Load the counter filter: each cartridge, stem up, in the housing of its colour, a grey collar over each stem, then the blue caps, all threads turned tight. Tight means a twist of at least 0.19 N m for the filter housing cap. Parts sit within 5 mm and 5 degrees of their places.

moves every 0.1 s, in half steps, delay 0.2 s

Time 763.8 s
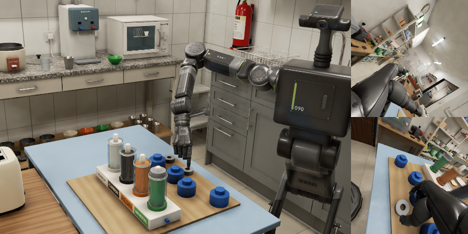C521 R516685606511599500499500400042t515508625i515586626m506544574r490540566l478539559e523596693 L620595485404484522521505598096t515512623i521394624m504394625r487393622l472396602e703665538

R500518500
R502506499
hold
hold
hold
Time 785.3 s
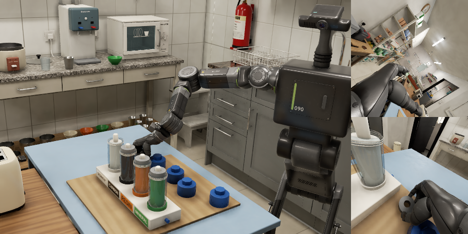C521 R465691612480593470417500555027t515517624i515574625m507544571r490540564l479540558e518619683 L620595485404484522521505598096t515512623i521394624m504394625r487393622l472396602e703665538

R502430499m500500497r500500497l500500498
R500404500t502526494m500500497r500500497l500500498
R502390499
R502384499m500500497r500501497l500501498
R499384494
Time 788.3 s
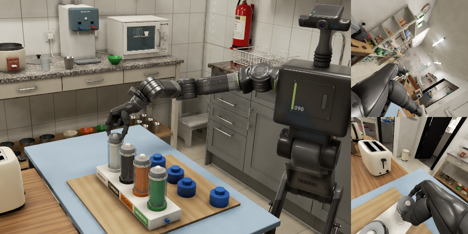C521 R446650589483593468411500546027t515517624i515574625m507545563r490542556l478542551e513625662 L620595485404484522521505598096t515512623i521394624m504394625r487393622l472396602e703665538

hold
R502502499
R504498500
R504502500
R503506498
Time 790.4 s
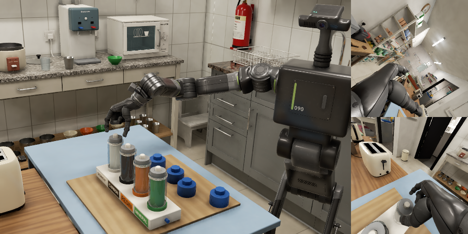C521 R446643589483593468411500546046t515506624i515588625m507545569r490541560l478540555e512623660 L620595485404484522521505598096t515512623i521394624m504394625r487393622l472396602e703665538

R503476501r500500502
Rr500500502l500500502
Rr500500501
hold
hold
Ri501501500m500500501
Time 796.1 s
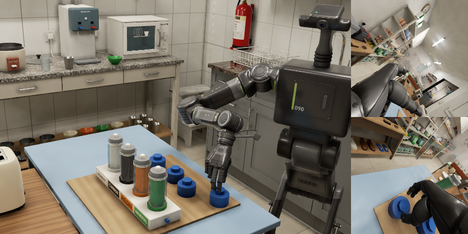C521 R543677552500600500457500410052t515513624i523581625m506580625r490540566l479539560e518642644 L620595484404484522521505598096t515512623i521394624m504394625r487393622l472396602e703665538

R501526502500498500500t500505500i500495500m500495500
R501528502t500505500
R501518502t500505500i500495500m500495500
R501508502t500504500i500495500m500495500
Rt500504500i500495500
R501498502t500504500i500495500m500496500
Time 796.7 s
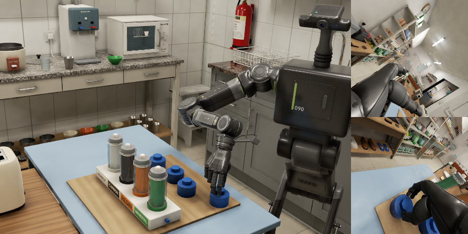C521 R543682552500600500458500409041t515519624i523575625m506575625r490540566l479539560e519644646 L620595484404484522521505598096t515512623i521394624m504394625r487393622l472396602e703665538

R501498502t500504500i500495500m500496500
Rt500504500i500495500m500496500
Rt500499500i501500500m500495500
Rt500508498i500496499m500498499r500500499
Rt502523494i499490497m500492497r500500497l500500498
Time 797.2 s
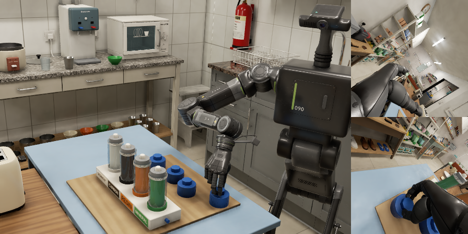C521 R543682552500600500458500409033t515521625i524569626m506568625r490540566l479539560e519644646 L620595484404484522521505598096t515512623i521394624m504394625r487393622l472396602e703665538

Rt503535488i498484495m500487494l501500497
R501496502t502527492i498487496m500489496r500500497
R500482500t502527492i498485496m500487496r500500497l501501497e494488494
R500462500t503527491m499487495r500500497
R493434497500498500500t503528491i498484496m499486495r500500497l500500498
R484414493r500500497l500500498
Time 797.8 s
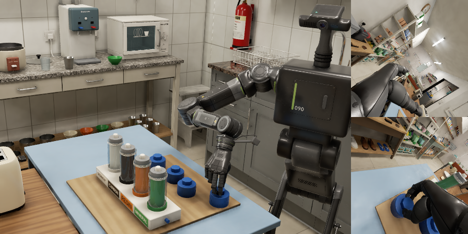C521 R543680552500600500458500409029t515524624i524568625m506569625r490540562l479539556e518642645 L620595484404484522521505598096t515512623i521394624m504394625r487393622l472396602e703665538

R468402487500496500500t503529490l500500498
R455404481500494500500t504531489i497484495r500501497l500501498
R438412472500492500500t504534487i497482494m500484494l500501498
R428420467500490500500t505537485i497480493m500483493
R421426464500488500500r500501499l500501499
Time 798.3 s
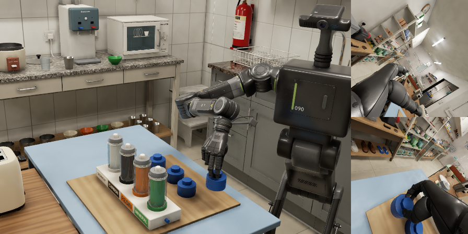C521 R536660549500600500461500408028t515525624i524568626m506568625r490541558l479540553e514633641 L620595484404484522521505598096t515512623i521394624m504394625r487393622l472396602e703665538

R419430463500488500500l500501499
R419432463500490500500r499501499
R419432463498490501500
R419432463498490501500
R419430463498488501500
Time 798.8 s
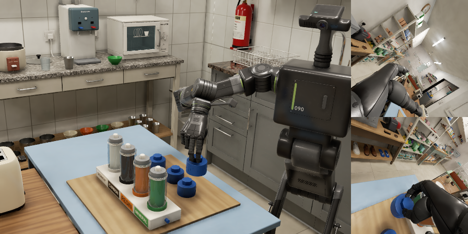C521 R516642539500600501470501405028t515525624i525568626m506568625r490542556l478542551e513625633 L620595484404484522521505598096t515512623i521394624m504394625r487393622l472396602e703665538

R419432463500488500500
R420440465500490500500
R426470468499492503500
R436504473499492503500
R459530483
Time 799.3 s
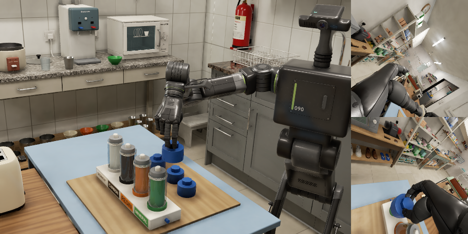C521 R495627530501600500479501402028t515525624i525568626m506568625r490542556l478542551e515614619 L620595484404484522521505598096t515512623i521394624m504394625r487393622l472396602e703665538

R482536494
R498526501
R502510503498500501500
hold
hold
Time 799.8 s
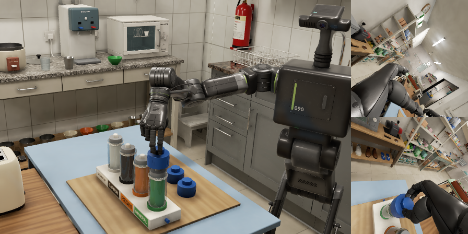C521 R488633527500600500482500402028t515525624i525568626m506568625r490542556l478542551e516615617 L620595484404484522522505598096t515512623i521394624m504394625r487393622l472396602e703665538

hold
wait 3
R504496502
hold
hold
hold
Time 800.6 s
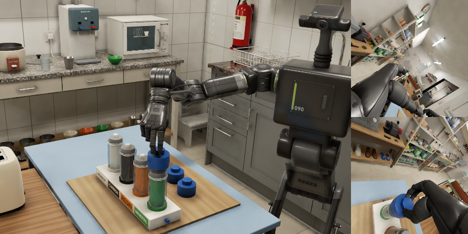C521 R489633527500600500482500402028t515525624i525568626m506568625r490542556l478542551e516616617 L620595484404484522521505598096t515512623i521394624m504394625r487393622l472396602e703665538

R499508503
R500518504e496504509
R500526504
R502526503
R501524502
R501522502
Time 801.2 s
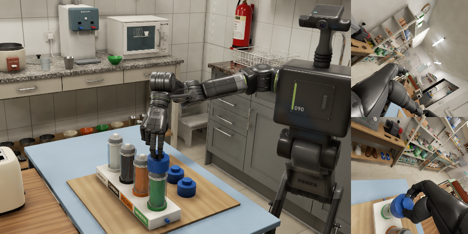C521 R488638527500600500482500402028t515525624i525568626m506568625r490542556l478542551e516617619 L620595484404484522522505598096t515512623i521394624m504394625r487393622l472396602e703665538

R501516502t506536486r500501499
R501514502500504500500
R501506502500532500500
R501502502500562500500
R504500502500590500500
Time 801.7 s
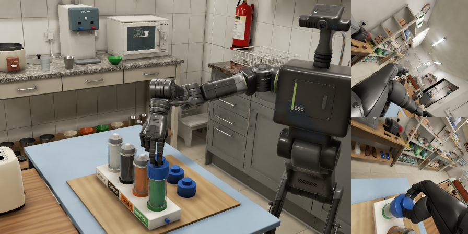C521 R488642527500600500475500403028t516525624i525568626m506568625r490543556l478542551e515620620 L620595484404484522522505598096t515512623i521394624m504394625r487393622l472396602e703665538

R504500502500604500500
R503500501500602500500
R503500501500586500500
R503500501500554500500
hold
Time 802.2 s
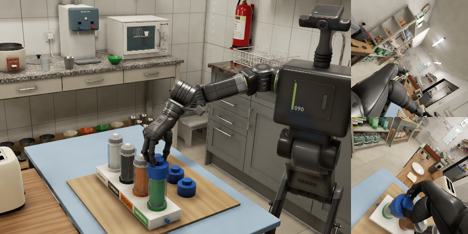C521 R488642527500600499414500449028t516525624i525568625m506568625r490543556l478542551e518620615 L620595484404484522521505598096t515512623i521394624m504394625r487393622l472396602e703665538

hold
R501498502502500499500
hold
hold
Rt502519495i498489497m500491497
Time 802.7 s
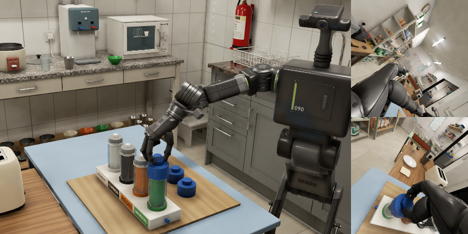C521 R488642527500600500409500458028t516525624i525568625m506568625r490543556l478542551e519620612 L620595484404484522521505598096t515512623i521394624m504394625r487393622l472396602e703665538

Rt500501500i500500501m500499500
Rt500499500i500501500m500501500
R501498502499500503500t500499500i500502500m500502500
R504496502494500513500t500499499i500502499
R507492503489500523500t500498500i500502500m500502500
R508490505485500533500t500492500i500507500m500508500r500500503l500499503
R509490506484500536500t500493500i499507500m500509500r500499503e490514532
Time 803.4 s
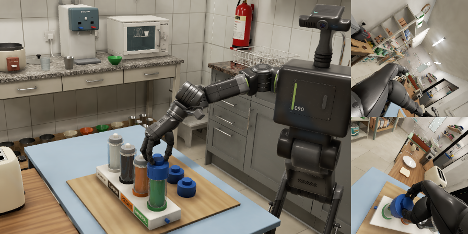C521 R489642527495600498410494458034t515522624i525571625m506571625r490543556l478542551e518621615 L620595484404484522521505598096t515512623i521394624m504394625r487393622l472396602e703665538

R509492506484500536500t500496500i499505500m500506500r500498507l501498506
R508494505485500533500m500501500r500499504
R507500503490500522500t500501500l500500503
R504506502495500510500r500500502l500500502
Rr500500502
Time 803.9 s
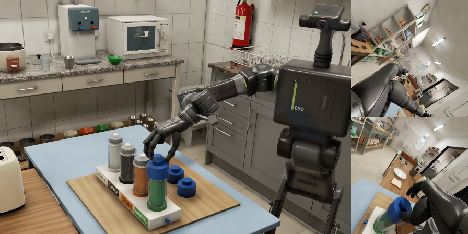C521 R489640527467593485416463461048t515515624i524578626m506578625r490541562l479539557e516625621 L620595484404484522522505598096t515512623i521394624m504394625r487393622l472396602e703665538

Rt501501500
Rr500500502l501500501
hold
Rl501500501
R499508491500496500500r500499501
R500508474500488500500
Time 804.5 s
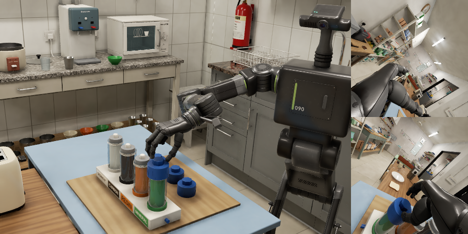C521 R490640527465592483417461461046t514516624i524578626m506578625r490541565l479539559e516625621 L621595484404484522521505598096t515512623i521394624m504394625r487393622l472396602e703665538

R498510459500480500500t502501501
R489510455501478502500t502500501
R476508461501478502500
R466508472500478500500t502497501
R461506482500478500500t501495501
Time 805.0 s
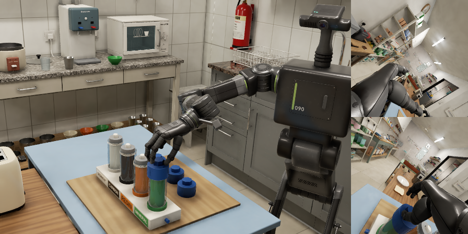C521 R488641519467592478423461449042t515520624i524578626m506578625r490540566l479539559e517625619 L621595484404484522521505598096t515512623i521394624m504394625r487393622l472396602e703665538

R457508496500476500500
R459508509500476500500t501495501
R461510524500478500500t499495500
R468510539500478500500t495495500e481492557
R478508549500478500500t491493500
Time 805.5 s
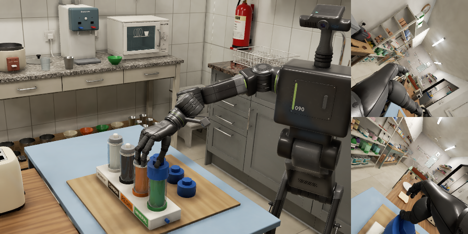C521 R481641516472592472435461435042t523520625i524578626m506578625r490540566l479539559e515624623 L621595484404484522521505598096t515512623i521394624m504394625r487393622l472396602e703665538

R493508556502476499500t489487500
R514510553502476499500t489483500
R530506540500476500500t495483500
R539506525501476502500t496485500
R544508510503476501500t498487500
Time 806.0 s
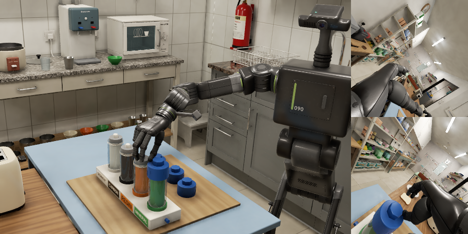C521 R481641527478592467448460424043t513519624i524577626m506578625r490540566l479539559e512622638 L620595485404484522522506597096t515512623i521394624m504394625r487393622l472396602e703665538

R547508499502476499500t499487500
R545508489501478497500t501488500
R538510479502478499500t503489501
R531510467502476499500t504489501
R520510457500476500500t506490501
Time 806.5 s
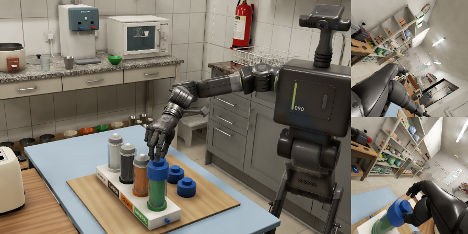C521 R491641526484592464464461416048t510515623i524577626m506578625r490540566l479539559e511622641 L620595485404484522522505598096t515512623i521394624m504394625r487393622l472396602e703665538

R507512454499476498500t507492501
R491514456501478497500t507495501
R477516463502478499500t506496501
R468516471500478500500t504498500
R461516487498478501500t502499500
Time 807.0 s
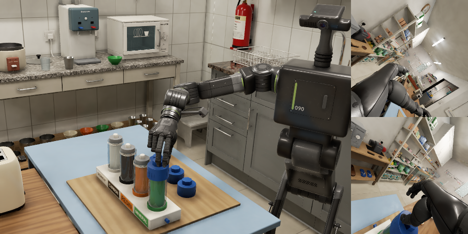C521 R492640516492592463481462410051t517511625i524577626m506578625r490540566l479539559e513621631 L621595485404484522521505598096t515512623i521394624m504394625r487393622l472396602e703665538

R453514501498478501500t498500500
R451514516498476501500
R455512533498476501500t488496500
R466510547498476501500t485491501
R481510557500476500500t487484501
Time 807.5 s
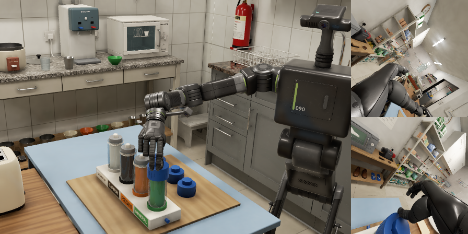C521 R485641514499592461498461408037t525526624i524577626m506578625r490540566l479539559e514621625 L621595483404484522521505598096t515512623i521394624m504394625r487393622l472396602e704665538

R503508554500476500500t492482501
R521504548500476500500t495484500
R532504537500476500500t497485500e495504526
R539504525500476500500t499486500
R535506514507480500500t501487500
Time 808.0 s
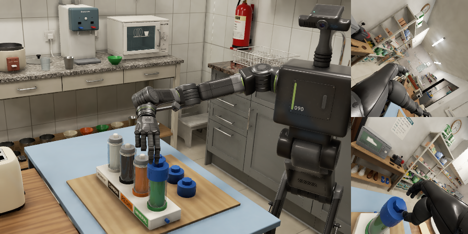C521 R486642526506592462516461409045t510517624i524577626m506578625r490540566l479539559e513623632 L620595485404484522522505598096t515512623i521394624m504394625r487393622l472396602e703665538

R524506504520488502500t505490501
R510506496532496506500t508491501
R502498492536500508500t506500501
R496500490537500510500t504507500
R496502490540500511500t501509500
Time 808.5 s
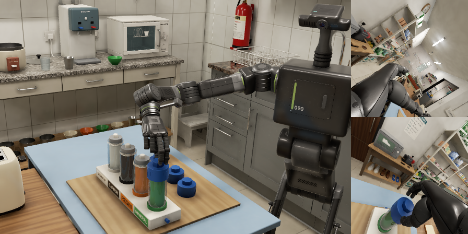C521 R490643528506598479525479406057t514506624i524577626m506578625r490540566l479539559e513618626 L620595484404484522521505598096t515512623i521394624m504394625r487393622l472396602e703665538

R496502493531500509500t500508500
hold
hold
hold
R500496504500500500500
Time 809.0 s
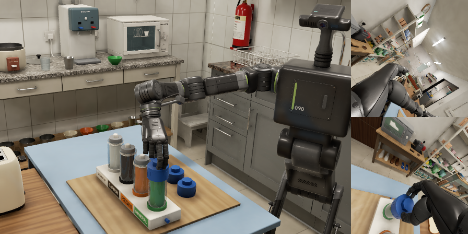C521 R489644527500600500526500403047t515515625i524577626m506578625r490540566l479539559e516611615 L620595484404484522521505598096t515512623i521394624m504394625r487393622l472396602e703665538

hold
R503498501500502500500t500504500i500494500m500495500
R500498500500506500500
R498498501500508500500t500505500i500494500m500495500
R499496503500510500500t500505500i500494500m500495500
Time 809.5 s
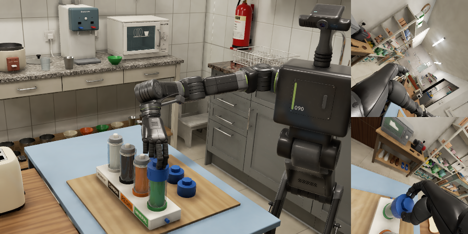C521 R489644527500600500524500403040t515518625i524573626m506574625r490540566l479539559e516611616 L620595484404484522521505598096t515512623i521394624m504394625r487393622l472396602e703665538

R502498503500508500500t500505500i500494500m500495500
R501498502t500505500i500494500m500495500
R501498502t500502499i499497499m500499499
R501498502500502500500t501515496i498491497m500493497r500500499l500500499
R502498503500506500500t503530490i498485495m500487495r500500497l500500497
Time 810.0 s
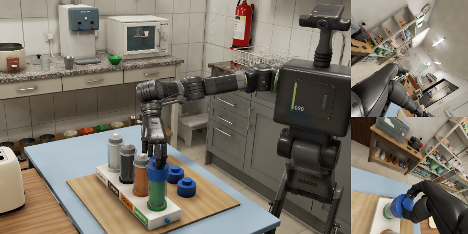C521 R489644527500600500519500402032t515522625i524568626m506569626r490540566l479539559e516611617 L620595484404484522521505598096t515512623i521394624m504394625r487393622l472396602e703665538

R499498503498516501500t504539485i498480493m499483493
R499496503498524501500t505537485r500500497
R501496502500530500500t505537485i496480493m499482493r500500497l501501498
R500496500500532500500l501501498
R500496500500532500500t508536486r500500497l501501498
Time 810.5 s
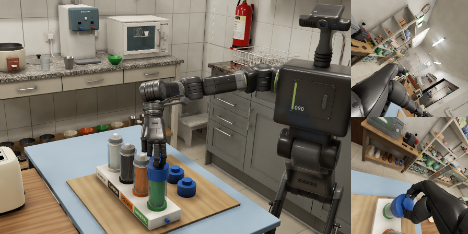C521 R489644527500600500505500400028t512525624i525567625m505569625r490540562l479540556e514612620 L620595484404484522522505598096t515512623i521394624m504394625r487393622l472396602e703665538

R498496501500528500500r500501497l500500498e494492513
R497496502500522500500
R497496502501516502500t510537485r500501497l500500498
R497496502499512503500
R497496502498512501500
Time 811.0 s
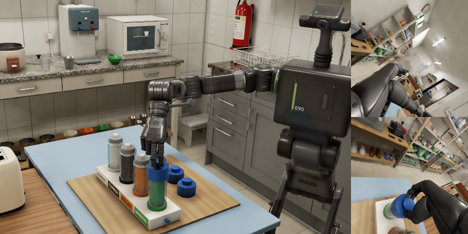C521 R489644527500600500485500401028t511524624i524567625m506569625r490541558l479540553e513611623 L620595484404484522521505598096t515512623i521394624m504394625r487393622l472396602e703665538

R497496502500512500500t511537485r500501499l500501499
R497496502500512500500
R497496502500512500500
R497496502498514501500t512537485r499502499
R497496502500514500500
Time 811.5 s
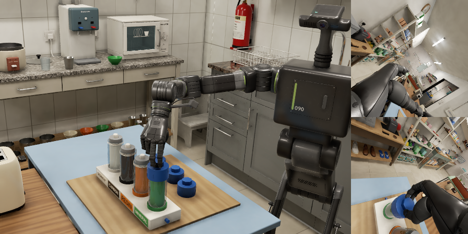C521 R489644527500600500477500403028t511524624i524566625m506569625r490542556l478541552e513611624 L620595484404484522521505598096t515512623i521394624m504394625r487393622l472396602e703665538

R501498502500498500500
hold
Rt513538484
hold
hold
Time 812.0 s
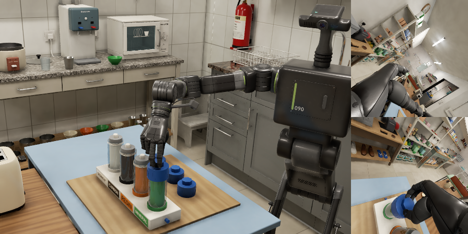C521 R489644527500600500476500403028t512524624i524567625m506569625r490543556l478542551e513611624 L620595484404484522522505598096t515512623i521394624m504394625r487393622l472396602e703665538

R501496502t510529490i497485495m500486495
Rt503510498i499495499m500495499
Rt500499500i500501500m500501500
Rt500499500i500501500m500501500
Rt501499500i500502500m500502500
R501494502t501499500i500502500m500502500
R502480503t501494500i500506500m500505500r500499501l500499501
R504464507500502500500t502490500i499511500m500511500r500499502l500498504
R519448526500508500500i499510500r500498506l500499503
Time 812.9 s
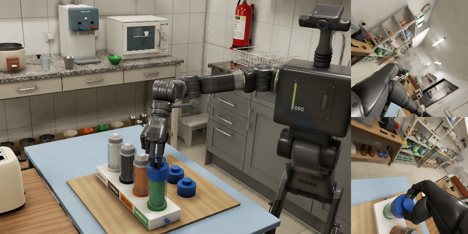C521 R489644527500600500476500403035t512521624i525570626m506572625r490543556l478542551e513611624 L620595484404484522521505598096t515512623i521394624m504394625r487393622l472396602e703665538

R533448550500516500500t502495500m500505500r500499504l501498504
R549472575500522500500t501499500r501497504l501498503
R556506590500526500500r500499505l501499503
R560530597500528500500m501500500e489506596
R561536594500530500500l501500502
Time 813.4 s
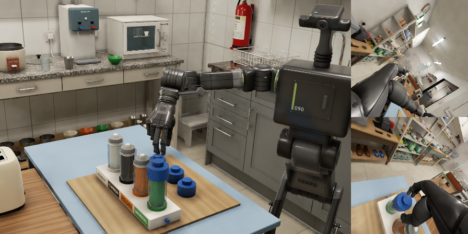C521 R496635537500600500465500406054t515512624i524581626m506581625r490540562l478538557e510609638 L620595484404484522522505597096t515512623i521394624m504394625r487393622l472396602e703665538

R559540591502528499500l500500502
R557548585502526499500r500500501
R549562575502522499500
R539576558502518499500
R526586538502512499500
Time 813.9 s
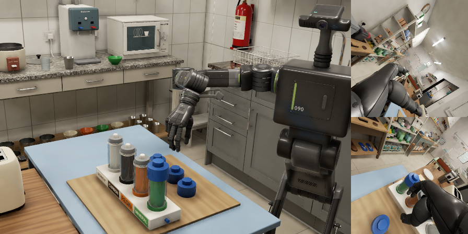C521 R510645560499600499443499418053t515512624i524581626m507581625r490540566l478538559e510611659 L620595484404484522522505598096t515512623i521394624m504394625r487393622l472396602e703665538

R515592521502508499500
R508592509
R502590503
R501574502e502514499
R500554500
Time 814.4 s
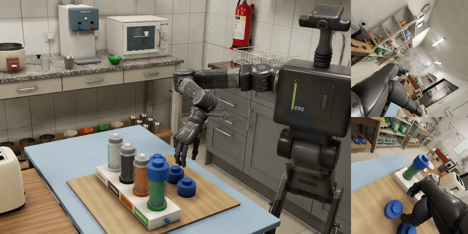C521 R514667567500600500437500422053t515512624i524581626m507581625r490540566l478539560e511617663 L620595485404484522521505598096t515512623i521394624m504394625r487393622l472396602e703665538

R502526499
hold
hold
hold
hold
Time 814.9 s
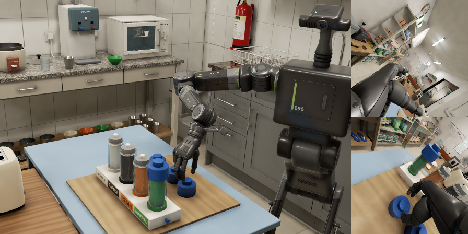C521 R514677567500600500437500422053t515512624i524581626m507581625r490540566l478539560e511618663 L620595485404484522521505598096t515512623i521394624m504394625r487393622l472396602e703665538

hold
R499498498
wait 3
R502514499t500503500i500497500m500497500
R502528499t500505500i500495500m500495500
R502530499t500505500i500495500m500495500
R500518500t500505500i500495500m500495500
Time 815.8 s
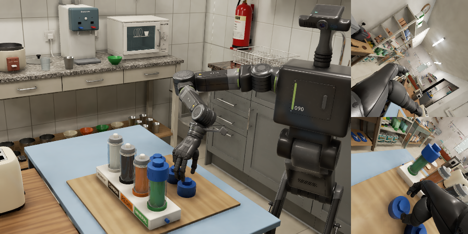C521 R514679566500600500437500422051t515514624i524579626m507580625r490540566l478539560e511619662 L620595485404484522521505598096t515512623i521394624m504394625r487393622l472396602e703665538

R500508500t500504500i500495500m500495500
Rt500504500i500495500m500495500
Rt500504500i500494500m500495500
Rt500504500i500494500m500495500
Rt500504500i500494500m500495500
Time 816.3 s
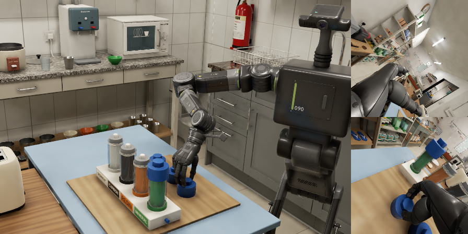C521 R514682566500600500437500422036t515520624i524571626m507572625r490540566l478539560e511620662 L620595485404484522521505598096t515512623i521394624m504394625r487393622l472396602e703665538

Rt500501500i500499500m500499500
Rt501515497i499493498m499494498r500500499l501501499
Rt503529491i498487496m499488495r500500497l501501497
Rt504538485i498481493m499483492
R503496501r500500497
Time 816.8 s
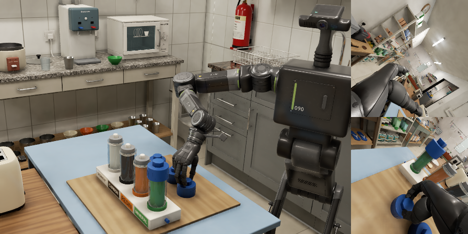C521 R514682566500600500437500422030t515523624i524567626m506568625r490540565l479539558e511620662 L620595485404484522521505598096t515512623i521394624m504394625r487393622l472396602e703665538

R503480501t504537486i497479493m499481492r500500497l501500498
R501460502l501501498
R500428500r500500497l500500498
R500406500t504537485r500500497l500500498
R495390496500498500500
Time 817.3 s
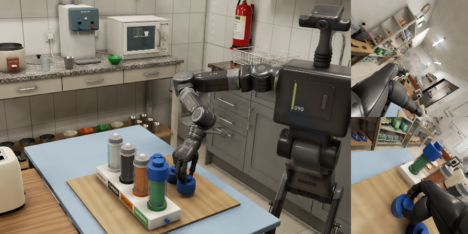C521 R514676567500600500437500422028t515524624i523567625m505567625r490540561l479540555e511618663 L620595484404484522521505598096t515512623i521394624m504394625r487393622l472396602e703665538

R486386492500494500500i498480493m501482493r500501497l500501498
R469392484500490500500
R450396477500488500500e494470487
R436410469500484500500t503537485r500501499l500501499
R426420464500482500500
